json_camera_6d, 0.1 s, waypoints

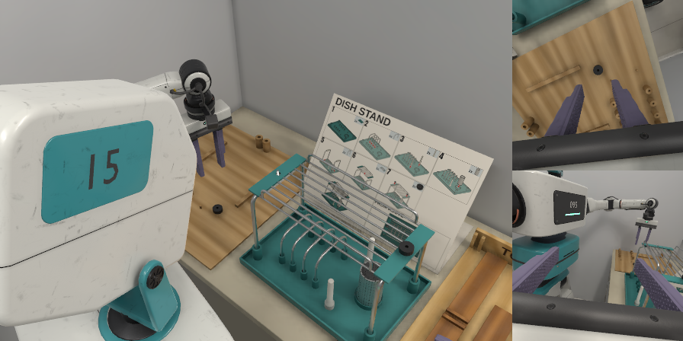R 226 287 648, -81 -29 50, 57 -57 59, 128. L -114 -11 1219, 7 73 68, -85 40 -35, 48. Base. Camera 990, -7 -73 -68
{"right": {"position": [0.226, 0.287, 0.648], "rotation": [-0.110, -0.768, -0.631, 0.569, -0.569, 0.593], "gripper": 0.128}, "left": {"position": [-0.114, -0.011, 1.219], "rotation": [0.530, 0.549, -0.646, -0.846, 0.402, -0.351], "gripper": 0.048}, "base": [0.000, 0.000, 0.000]}

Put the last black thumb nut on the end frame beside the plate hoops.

{"right": {"position": [0.226, 0.287, 0.648], "rotation": [-0.110, -0.768, -0.631, 0.569, -0.570, 0.593], "gripper": 0.128}, "left": {"position": [-0.111, 0.042, 1.270], "rotation": [0.647, 0.484, -0.589, -0.759, 0.476, -0.443], "gripper": 0.048}, "base": [0.000, 0.000, 0.000]}
